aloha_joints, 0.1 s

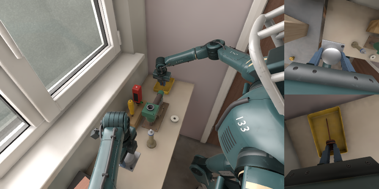R joints 79 47 -101 67 -103 73 -70, 543 -411 61, 2 -24 -97, -100 -10 0, 12. L joints 105 50 -102 114 99 -86 69, 411 197 246, -1 0 -100, 10 -99 0, 55. Torso joints 385. Base. Camera 203 372 817, 39 -59 -71, -87 -50 -7
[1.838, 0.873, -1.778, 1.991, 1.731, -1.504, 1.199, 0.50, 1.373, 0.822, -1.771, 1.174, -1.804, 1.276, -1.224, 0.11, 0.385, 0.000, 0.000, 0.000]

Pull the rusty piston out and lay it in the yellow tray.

[1.838, 0.873, -1.778, 1.991, 1.731, -1.505, 1.199, 0.43, 1.320, 0.819, -1.735, 1.124, -1.729, 1.217, -1.292, 0.10, 0.385, 0.000, 0.000, 0.000]
